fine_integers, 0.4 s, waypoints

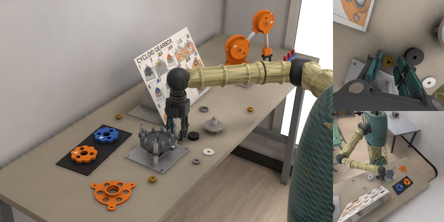R 751 -219 879, 0 0 -100, -98 -22 0, 39. Base. Camera -121 1034 1888, 51 -69 -51, -80 -60 1
75063,-21902,87864,-24523,19613,30,3914,0,0,0

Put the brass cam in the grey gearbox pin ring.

75086,-21905,87064,-24491,19586,-61,3915,-1,0,0
